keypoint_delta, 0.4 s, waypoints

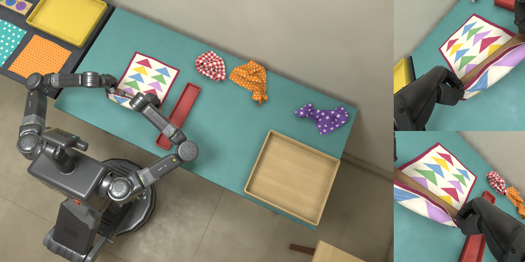R -234 1537 567, -11 97 -24, 41 26 87, 0, tips 16 54 118, 20 58 125, 3 56 124, -12 54 122, -27 55 109. L -430 1538 657, -13 96 -23, -47 -27 -84, 0, tips 16 -44 122, 21 -56 125, 4 -55 124, -12 -52 122, -28 -54 109. Base. Camera 1626, 1 96 28, 100 -1 0

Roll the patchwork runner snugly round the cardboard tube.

R511501524495494484494497484t504515492i500484493m501494497r500500500l500500500 L510500523495495487494498486t500496499i500505498m500501500r500500500l500499500 B500500500
